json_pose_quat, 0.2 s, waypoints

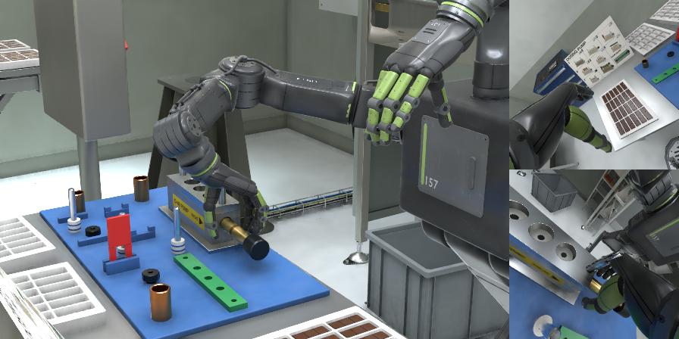R 413 -217 55, 0 4 -100, -100 -3 0, 54, tips 15 12 124, 21 81 126, 4 81 125, -13 82 122, -27 83 109. L 372 209 343, 0 0 -100, -100 0 0, 96, tips 15 12 123, 21 -106 124, 4 -106 125, -13 -107 122, -28 -104 102. Base. Camera 1031 991 625, -46 -83 -32, -87 49 -1
{"right": {"position": [0.413, -0.217, 0.055], "rotation": [0.016, -0.718, 0.696, 0.013], "gripper": 0.054, "thumb": [0.015, 0.012, 0.124], "index": [0.021, 0.081, 0.126], "middle": [0.004, 0.081, 0.125], "ring": [-0.013, 0.082, 0.122], "little": [-0.027, 0.083, 0.109]}, "left": {"position": [0.372, 0.209, 0.343], "rotation": [0.001, 0.708, -0.707, 0.000], "gripper": 0.096, "thumb": [0.015, 0.012, 0.123], "index": [0.021, -0.106, 0.124], "middle": [0.004, -0.106, 0.125], "ring": [-0.013, -0.107, 0.122], "little": [-0.028, -0.104, 0.102]}, "base": [0.000, 0.000, 0.000]}

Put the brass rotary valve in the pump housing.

{"right": {"position": [0.413, -0.207, 0.055], "index": [0.021, 0.082, 0.126], "middle": [0.004, 0.081, 0.126]}}
